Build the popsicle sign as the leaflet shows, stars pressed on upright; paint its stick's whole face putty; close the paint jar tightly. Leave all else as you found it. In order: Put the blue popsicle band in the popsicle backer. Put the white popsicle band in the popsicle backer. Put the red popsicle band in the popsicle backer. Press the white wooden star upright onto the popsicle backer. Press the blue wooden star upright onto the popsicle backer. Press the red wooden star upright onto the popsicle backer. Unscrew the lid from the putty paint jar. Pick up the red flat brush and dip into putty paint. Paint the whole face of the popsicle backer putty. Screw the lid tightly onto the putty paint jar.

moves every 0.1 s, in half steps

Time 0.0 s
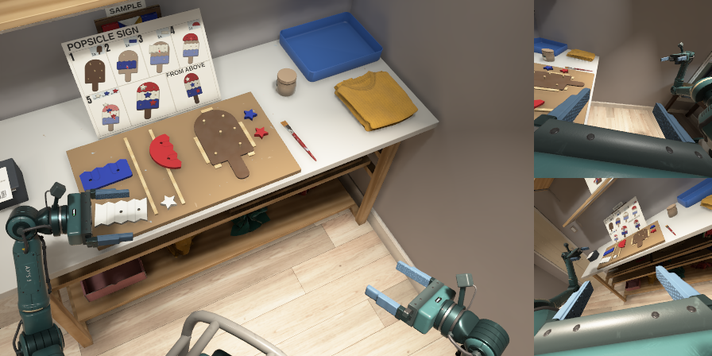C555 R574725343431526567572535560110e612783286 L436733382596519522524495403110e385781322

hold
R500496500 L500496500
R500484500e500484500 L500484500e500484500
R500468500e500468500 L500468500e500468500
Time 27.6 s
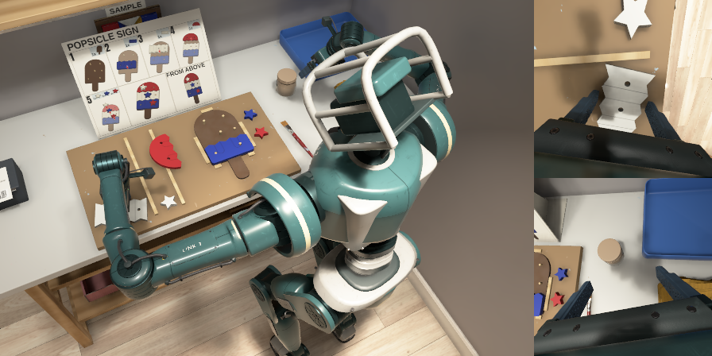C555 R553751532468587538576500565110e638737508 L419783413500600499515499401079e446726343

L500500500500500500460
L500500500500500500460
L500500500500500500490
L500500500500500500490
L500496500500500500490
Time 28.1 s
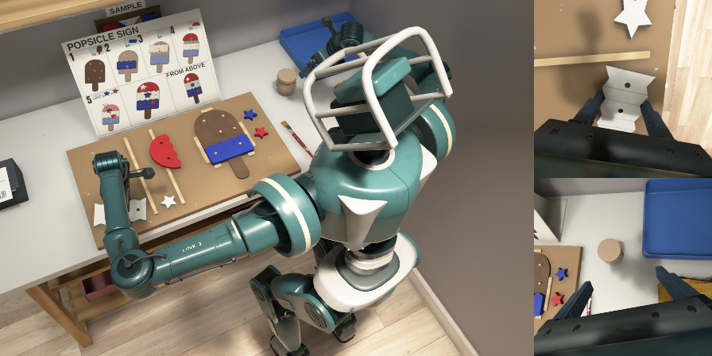C555 R553751532468587538576500565110e638737508 L419783413500600499515499401066e446726343

L500474500
L504452504
L523450526500496500500
L544462550500494500500
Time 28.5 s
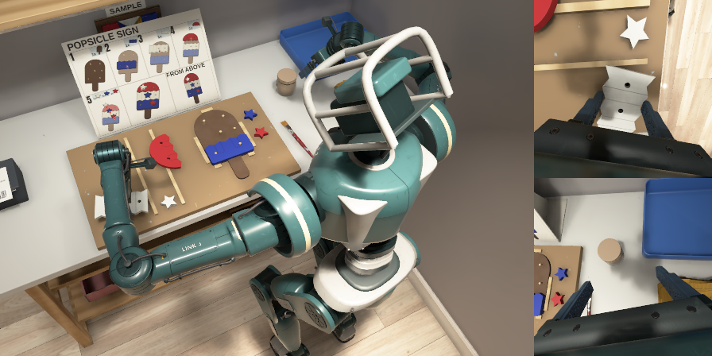C555 R553751531468587538576500565110e638737508 L422775417499600500517500401066e445725345

L561480570500492500500e484506552
L570494579500490500500e484514566
L576500585500490500500
L577502587501490499500
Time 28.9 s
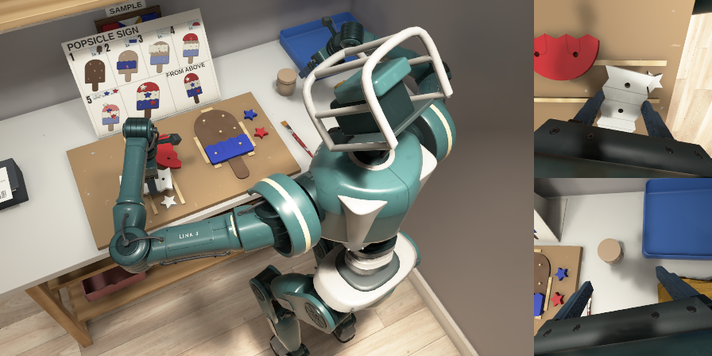C555 R553751532468587538576500565110e638737508 L437773434499600499524499403066e442729358

L576500585501490499500
L577500587500490500500
L575502587500490500500
L576502588500490500500
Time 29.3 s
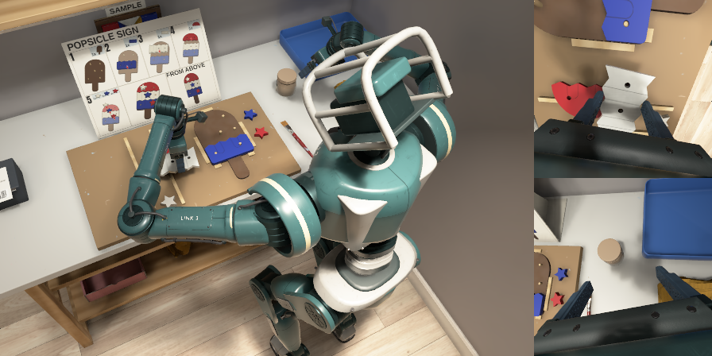C555 R553751532468587538576500565110e638737508 L454773453500600499531499405066e442733378

L577502587501492499500e515494595
L576500585503492500500e519484593
L576498585501490501500
L575500584500490500500
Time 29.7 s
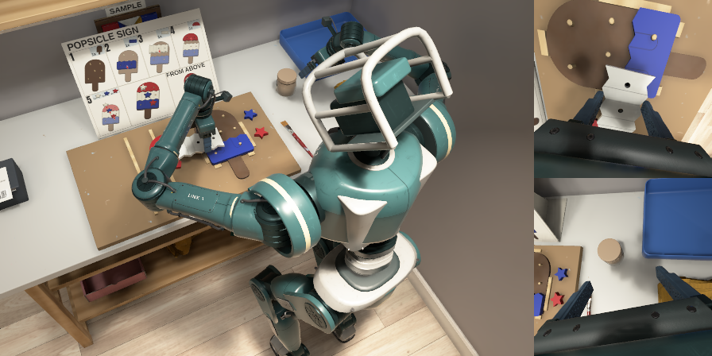C555 R553751531468587538576500565110e638737508 L470773472499600499538499407066e447732399

L573500582500490500500
L568502577501492499500
L549510555501494499500
L528516531
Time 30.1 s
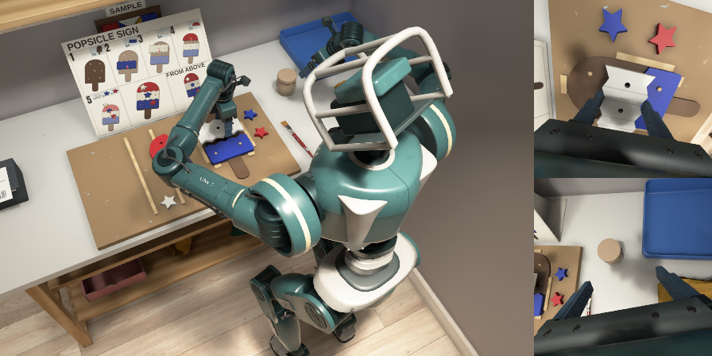C555 R553751532468587538576500565110e638737508 L483775486500600499543499410066e456732416

L510514513501498501500
L503504503
hold
hold
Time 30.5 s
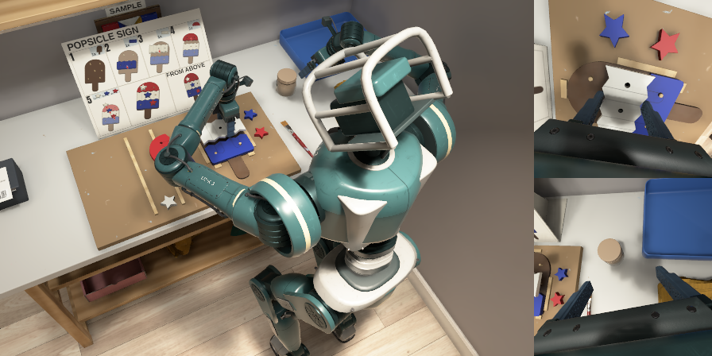C555 R553751532468587538576500565110e638737508 L484776487499600499544500410066e458733418

L500508500
L500516503499500499500
L499520501
L500520500
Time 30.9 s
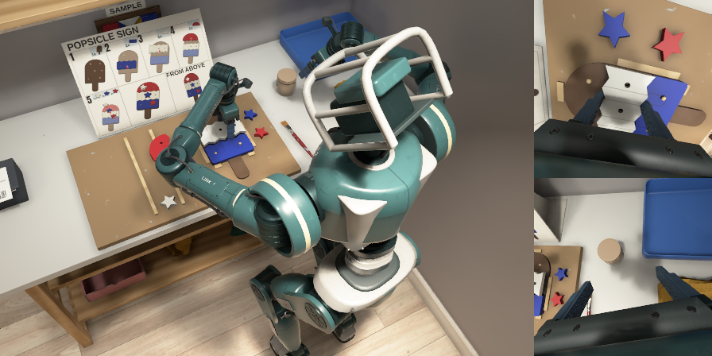C555 R553751532468587538576500565110e638737508 L484779487500600499544499410066e458734418

L500514500
L500504500500500500510
L500500500500500500509
hold
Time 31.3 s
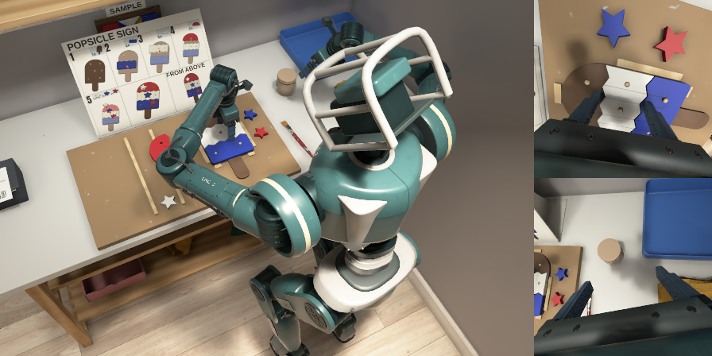C555 R553751532468587538576500565110e638737508 L484781487500600499544499410075e458735418

hold
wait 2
L500476500
L494454497501496501500
L475450489501476504500e484468490
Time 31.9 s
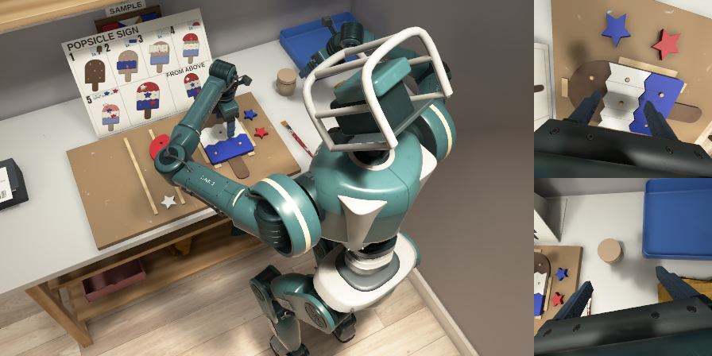C555 R553751532468587538576500565110e638737508 L483776487499600499545500411075e457733418

L451462479503452506500e473466473
L432480471503434508500e469476460
L421492466504426510513e470492456
L418498463504422510500
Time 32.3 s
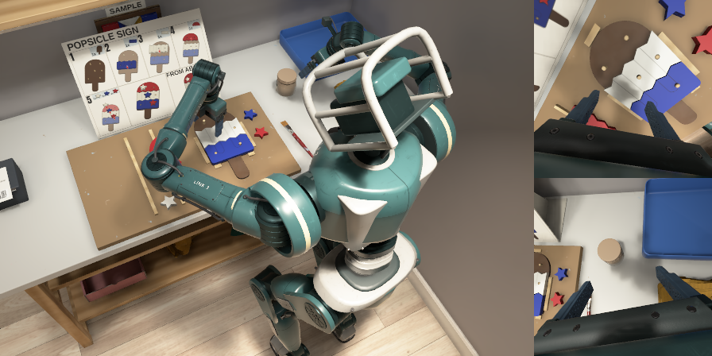C555 R553751532468587538576500565110e638737508 L467770480492600500583506445085e451728410

L417498464504420510500
L418498463503420511500
L418498463503422511500
L418500463504422510500e483484466
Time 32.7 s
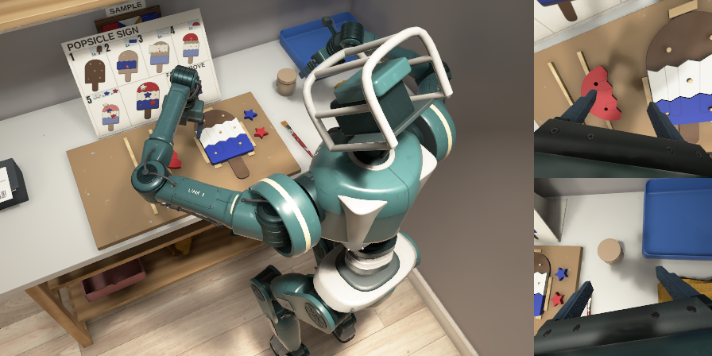C555 R553751532468587538576500565110e638737508 L450770472486599496599515501088e447728402

L421500463504424510500e485480467
L435498469504436510500
L455498477501454507500
L475498489500476503500
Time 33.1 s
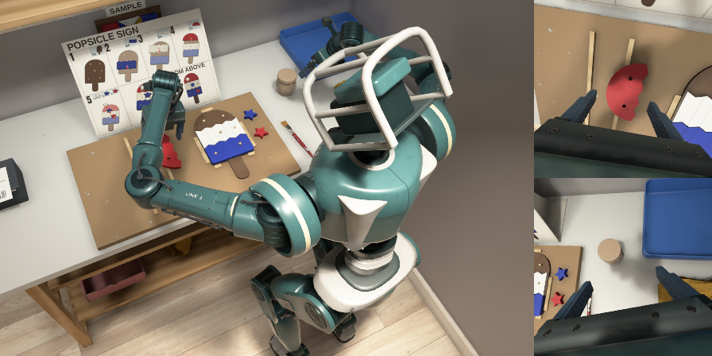C555 R553751531468587538576500565110e638737508 L437770466482598491589520542088e445725396

hold
hold
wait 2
L501518496499500501500
L503536492
